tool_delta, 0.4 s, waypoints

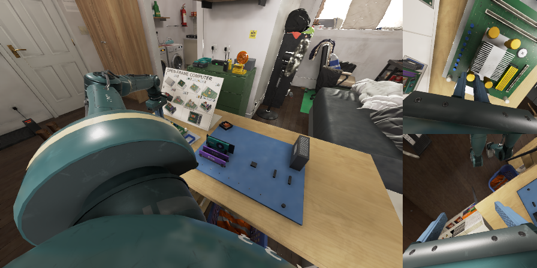R 397 202 -148, 0 100 1, -54 -1 84, 110. L -241 433 666, 0 100 0, -47 0 -88, 16. Base. Head 57 40. Camera 498, 0 64 77, 100 0 0

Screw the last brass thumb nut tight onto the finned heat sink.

R500500500 L501498500500500536484 B500500500
